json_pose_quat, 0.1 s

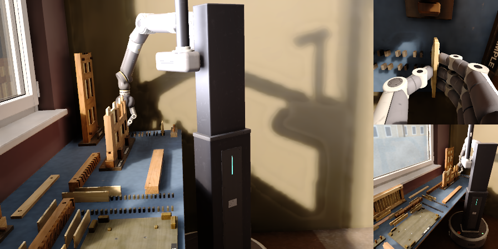R 722 87 82, 3 4 -100, 54 84 5, 4, tips 0 -16 176, 30 12 178, 0 12 178, -30 11 178. Base. Camera -1325 980 529, 82 -53 -21, -55 -83 -4
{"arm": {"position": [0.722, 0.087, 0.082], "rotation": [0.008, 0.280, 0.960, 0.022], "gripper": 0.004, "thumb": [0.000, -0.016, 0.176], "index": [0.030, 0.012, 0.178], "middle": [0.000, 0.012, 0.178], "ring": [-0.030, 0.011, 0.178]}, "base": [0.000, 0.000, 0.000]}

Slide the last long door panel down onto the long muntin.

{"arm": {"gripper": 0.000, "thumb": [0.000, -0.004, 0.171], "index": [0.030, 0.006, 0.176], "middle": [0.000, 0.006, 0.176], "ring": [-0.030, 0.003, 0.176]}}
